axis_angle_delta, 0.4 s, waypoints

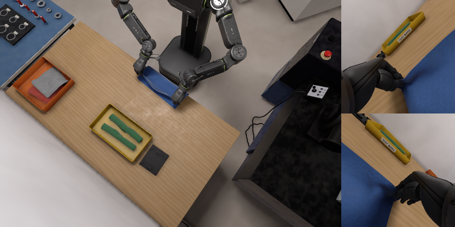R 589 -4 864, 10 -1 -99, 99 -12 10, 0, tips 13 41 104, 19 46 107, 3 40 106, -11 38 102, -23 40 92. L 626 277 866, 10 -1 -99, -99 12 -10, 0, tips 12 -36 104, 19 -42 105, 3 -38 106, -11 -38 102, -24 -40 92. Base. Camera 1012 503 2095, -24 -16 -96, -55 83 0

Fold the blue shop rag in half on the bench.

right position: 1.1 -0.2 -2.4; rotation: 0.36 0.93 -0.02 1.0; thumb: 0.6 3.8 -2.5; index: -0.4 -2.7 -1.4; middle: 0.2 -1.2 -0.8; ring: 0.0 0.0 0.0; little: 0.0 0.0 0.0
left position: 1.0 -0.1 -2.4; rotation: 0.11 0.99 -0.01 0.8; thumb: 0.6 -3.6 -2.4; index: -0.4 2.4 -1.3; middle: 0.1 1.1 -0.7; ring: 0.0 0.0 0.0; little: 0.0 0.0 0.0
base: 0.0 0.0 0.0
